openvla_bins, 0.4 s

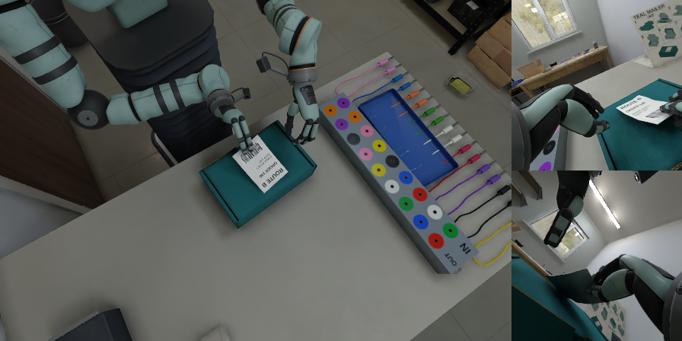R -20 -51 631, 35 92 16, 18 10 -98, 0, tips 14 36 104, 19 43 105, 4 45 106. L 84 -77 625, -28 64 72, -58 -71 40, 14, tips 12 -26 104, 18 -53 105, 4 -53 105. Base. Camera 697, 0 -34 -94

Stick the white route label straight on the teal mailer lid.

125 129 145 128 128 128 0 128 128 128 128 128 128 128 128 128 109 170 130 128 128 128 44 128 128 128 128 128 128 128 128 128 128 128 128
